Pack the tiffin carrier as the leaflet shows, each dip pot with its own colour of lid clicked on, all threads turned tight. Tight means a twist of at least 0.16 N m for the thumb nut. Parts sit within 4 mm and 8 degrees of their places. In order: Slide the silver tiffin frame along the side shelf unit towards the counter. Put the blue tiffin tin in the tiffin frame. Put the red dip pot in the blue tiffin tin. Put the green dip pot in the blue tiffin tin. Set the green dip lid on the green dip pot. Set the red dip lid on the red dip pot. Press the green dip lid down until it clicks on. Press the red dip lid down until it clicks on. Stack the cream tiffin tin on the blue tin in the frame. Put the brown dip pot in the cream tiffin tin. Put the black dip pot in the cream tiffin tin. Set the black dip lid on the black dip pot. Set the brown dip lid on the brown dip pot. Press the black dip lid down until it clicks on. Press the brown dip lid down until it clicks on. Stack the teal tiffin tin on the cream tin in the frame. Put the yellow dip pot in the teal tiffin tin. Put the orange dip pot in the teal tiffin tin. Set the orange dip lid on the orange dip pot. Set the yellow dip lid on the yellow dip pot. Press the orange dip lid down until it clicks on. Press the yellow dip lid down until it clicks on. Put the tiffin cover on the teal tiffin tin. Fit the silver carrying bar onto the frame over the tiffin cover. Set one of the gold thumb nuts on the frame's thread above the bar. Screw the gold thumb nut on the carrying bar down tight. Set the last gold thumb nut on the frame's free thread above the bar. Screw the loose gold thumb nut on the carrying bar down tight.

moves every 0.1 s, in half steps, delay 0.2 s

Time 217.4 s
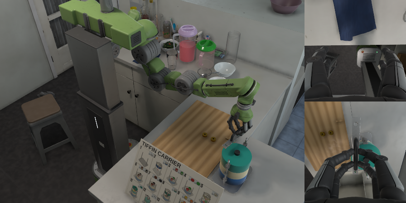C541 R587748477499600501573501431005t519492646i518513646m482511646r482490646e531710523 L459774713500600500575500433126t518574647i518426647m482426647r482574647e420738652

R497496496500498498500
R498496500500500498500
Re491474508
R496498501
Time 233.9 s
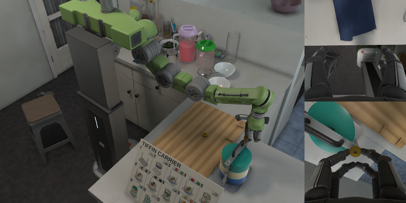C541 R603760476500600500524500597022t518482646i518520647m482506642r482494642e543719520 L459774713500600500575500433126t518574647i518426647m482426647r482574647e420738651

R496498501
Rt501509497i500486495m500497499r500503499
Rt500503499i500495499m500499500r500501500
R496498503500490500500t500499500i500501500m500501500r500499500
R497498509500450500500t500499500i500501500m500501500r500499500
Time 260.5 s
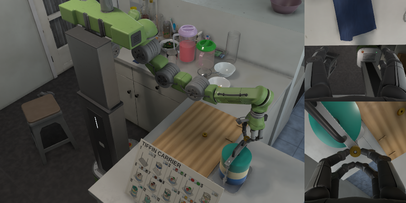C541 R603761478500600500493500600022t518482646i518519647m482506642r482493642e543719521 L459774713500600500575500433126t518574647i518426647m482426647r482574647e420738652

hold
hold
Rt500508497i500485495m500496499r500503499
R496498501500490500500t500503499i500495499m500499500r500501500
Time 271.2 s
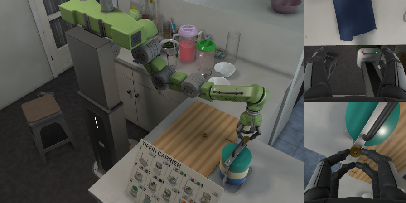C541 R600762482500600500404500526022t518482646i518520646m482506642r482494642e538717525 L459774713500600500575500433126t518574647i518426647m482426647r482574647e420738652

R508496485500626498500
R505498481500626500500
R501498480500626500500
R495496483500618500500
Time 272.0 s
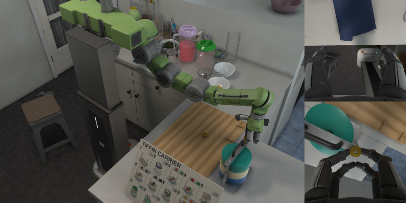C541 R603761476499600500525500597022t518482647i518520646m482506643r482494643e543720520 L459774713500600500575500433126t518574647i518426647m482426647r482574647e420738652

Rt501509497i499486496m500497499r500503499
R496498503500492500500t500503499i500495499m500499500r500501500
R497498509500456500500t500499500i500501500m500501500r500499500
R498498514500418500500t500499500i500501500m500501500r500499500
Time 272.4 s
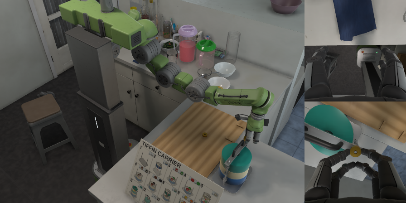C541 R603761476500600500526500597023t518482647i518520647m482507643r482494643e543720520 L459774713500600500575500433126t518574647i518426647m482426647r482574647e420738652

R497498517500398498500t500498500i500502500m500502500r500498500
R492498515500394498500t500498500i500502500m500503500r500497500
R490498516500392500500t500496500i500504500m500507501r500493501
R488498514500392500500m500511502r500489502
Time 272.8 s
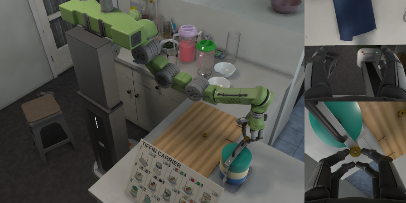C541 R603761479500600500470500595027t518479647i518522647m482508643r482492643e542719522 L459774713500600500575500433126t518574647i518426647m482426647r482574647e420738652

R486498512500392500500t500499500i500501500m500511503r500489503
R481498509500392500500i500499499m500508502r500491502
R481498507500392500500i500497500m500505502
R482498503500400500500i500498500m500503501r500497501
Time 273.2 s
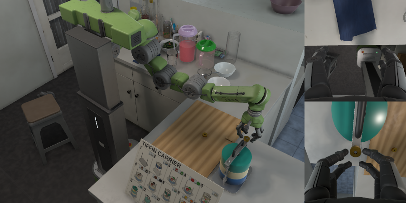C541 R601761482500600500412500548033t518476647i518525647m482519645r482481645e540719524 L459774713500600500575500433126t518574647i518426647m482426647r482574647e420738652

R486498500500434500500
hold
R496498501
hold
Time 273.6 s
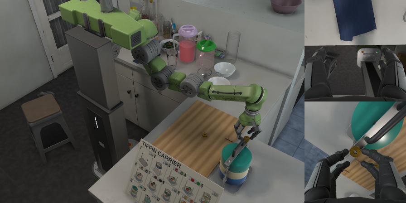C541 R598761482500600500400500492031t518477647i518523647m482522647r482477647e537717526 L459774713500600500575500433126t518574647i518426647m482426647r482574647e420738652

R498498500
hold
Rt501506500i500495500m500495500r500505500
hold
R496498501500502500500t500506500i500495500m500495500r500505500
Rt500502499i500498499m500498500
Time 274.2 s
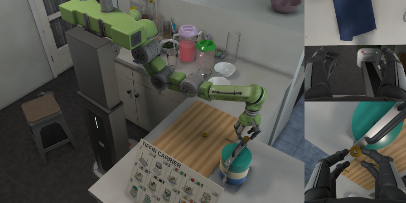C541 R598761482500600500400500492029t518478647i518523647m482522647r482478647e537717526 L459774713500600500575500433126t518574647i518426647m482426647r482574647e420738652

R498498500500502500500t500507497i500492497m500494498r500506498
R498498500500502500500t500511496i500486495m500488496r500511496
R502498500500528500500t500514495i500482494m500485494r500515494
R508498499500572500500t500513495i500482493r500511495
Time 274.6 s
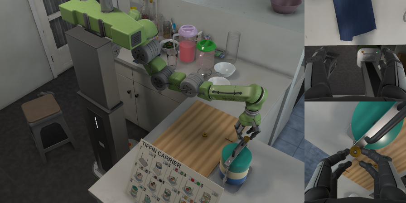C541 R598761482500600500400500493024t518481647i518521647m482517646r482483646e537717526 L459774713500600500575500433126t518574647i518426647m482426647r482574647e420738652

R512498496500606500500t500513495i500481493r500507497
R513498490500622500500
R509496491500598498500
R503496493500552498500
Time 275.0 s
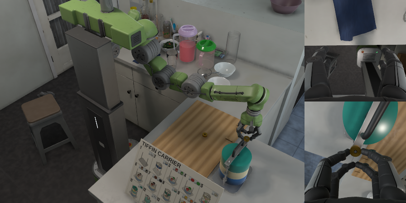C541 R600762482500600500406500535022t518482647i518520646m482506642r482494642e539718525 L459774713500600500575500433126t518574647i518426647m482426647r482574647e420738652

hold
hold
hold
Rt501507498i500491497m500498499r500502499
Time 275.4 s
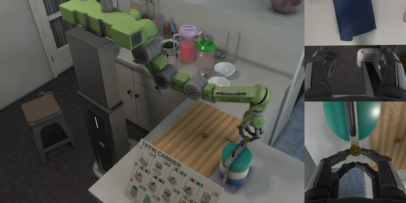C541 R603762481500600500431500572021t517482647i518519646m482506642r482494642e541719524 L459774713500600500575500433126t518574647i518426647m482426647r482574647e420738652

R491498497498492500500t501500500i500499500m500499500r500501500
R488498500498458500500t500499500i500501500m500501500r500499500
R485498505500428500500t500499500i500501500m500502500r500498500
R486498504500440500500t500498500i500501500m500503500r500497500
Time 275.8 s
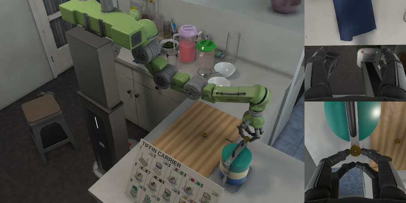C541 R602761481500600500427500569024t517481647i518521647m482507643r482493643e541719524 L459774713500600500575500433126t518574647i518426647m482426647r482574647e420738652

Rt500498499i500502499m500503500r500497500
Rt500496499i500503499m500504500r500496500
Ri500501500
Rt500499500m500508502r500493502
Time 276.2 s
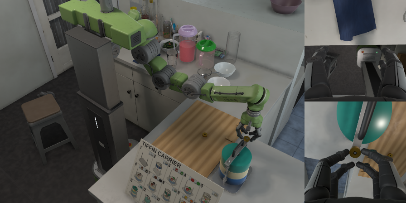C541 R600762481500600500409500542028t517478647i518523646m482510643r482490643e539719525 L459774713500600500575500433126t518574647i518426647m482426647r482574647e420738652

Rt501501500m500509503r500491503
Rt501505500i500496500m500503504r500497504
Rt501510500i500491500m500500502
R498498500500502500500t500505500i500490500
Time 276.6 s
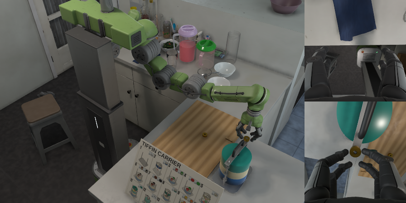C541 R601762482500600500409500542029t518478646i518523646m482518645r482482645e539719525 L459774713500600500575500433126t518574647i518426647m482426647r482574647e420738652

Rt500501500i500499500
R498498500500502500500t500509496i500486494m500487495r500513495
R498498500500502500500t500519491i500472486m500474487r500526487
R498498500500508500500t500526487i500464480m500467481r500533480
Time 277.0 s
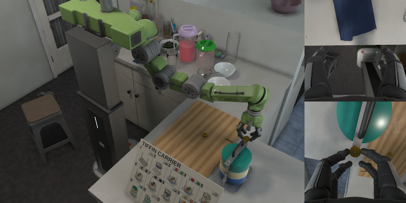C541 R601761482500600500410500543025t518480647i518521648m482516646r482484647e539718525 L459774713500600500575500433126t518574647i518426647m482426647r482574647e420738652

R500496500500516500500m500476485r500524485
R500496498500524500500t500526487i500464480m500476486
R502496498500530498500
R502496498500534498500t501526488
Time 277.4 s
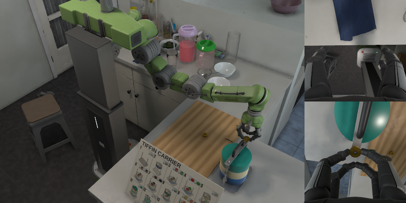C541 R601762482500600500413500550021t518482646i518519646m482505642r482495642e540719524 L459774713500600500575500433126t518574647i518426647m482426647r482574647e420738652

R502496498500534500500
R502496498500532500500
R502496498500532500500
R502496498500534500500
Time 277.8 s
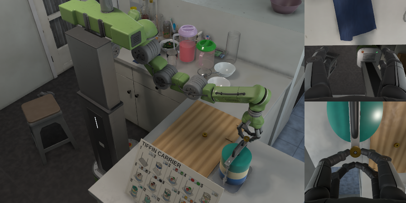C541 R602762481500600500426500568021t517482646i518519646m482505642r482495642e540719524 L459774713500600500575500433126t518574647i518426647m482426647r482574647e420738652

R502496500500534500500
R502496502500526498500
R503496504500514498500
hold
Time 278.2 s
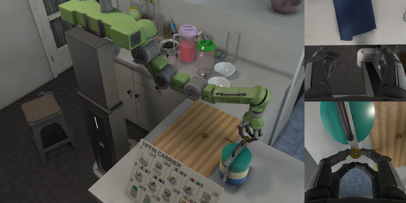C541 R602762479500600500443500582020t518483646i518519646m482505642r482495642e541719523 L458774713500600500575500433126t518574647i518426647m482426647r482574647e420738652

hold
hold
Rt500488500i500506500r500524486
Rt500487499i500507499
Rt500488498
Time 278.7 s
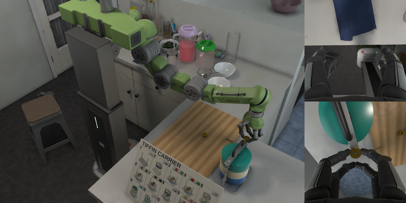C541 R602762480500600500446500584022t518482646i518520646m482505642r482495642e541720523 L458774713500600500575500433126t518574647i518426647m482426647r482574647e420738652

Rt500487499i500508499
Rt500495501i500508501
Rt500499502i500506501
R496498499
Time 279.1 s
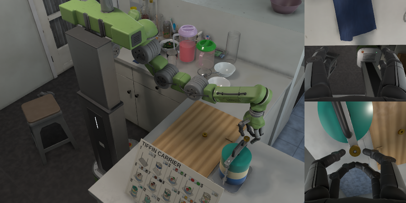C541 R603761480500600500446500584046t518466645i518528645m482505642r482495642e541720523 L459774713500600500575500433126t518574647i518426647m482426647r482574647e420738652

Ri500501501
Rt500501500
hold
hold
R493498505500460500500t500505500i500495500m500519505r500482504
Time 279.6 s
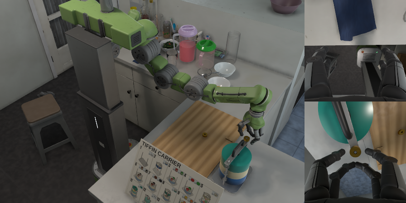C541 R603761480500600500446500584048t518468646i518532647m482505642r482495642e541720523 L459774713500600500575500433126t518574647i518426647m482426647r482574647e420738652

R489498510500424500500r500481504
R489498508500438500500i500495500m500519504
Rt500504500i500495500
Rt500501500i500497499m500500499r500500499
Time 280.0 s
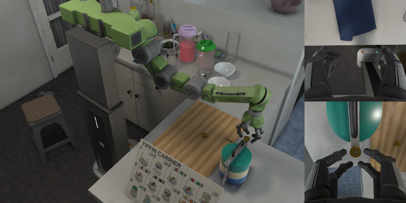C541 R602761481500600500422500563040t518473646i518528647m482518646r482482646e541719524 L459774713500600500575500433126t518574647i518426647m482426647r482574647e420738652

R498498500t500507498i500488496m500488496r500512496
Rt500504500i500496500m500498500r500502500
Rt500509500i500492501m500495501r500505501
Rt500508501i500504501m500500502r500500502
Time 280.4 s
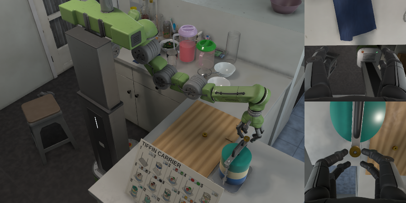C541 R601762481500600500420500560026t518479645i518520645m482516644r482484644e540719524 L459774713500600500575500433126t518574647i518426647m482426647r482574647e420738652

R498498500500502500500t500498500i500503500m500497501r500502501
Rm500496501r500504501
R498500500500502500500t500508497i500487497m500491497r500509497
R498498500500504500500t500520493i500473490m500478489r500522489
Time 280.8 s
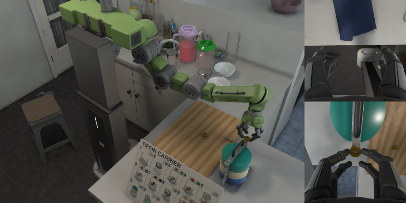C541 R602761481500600500420500560027t518480647i518523646m482516646r482484646e540719524 L459774713500600500575500433126t518574647i518426647m482426647r482574647e420738652

R498496500500508500500t500528488i500463482m500469481r500531481
R498496498500514500500t500521491i500471487m500482490r500518490
R500496498500520498500i500470486
R500496498500522498500t501523489i500467483m500481489r500519489
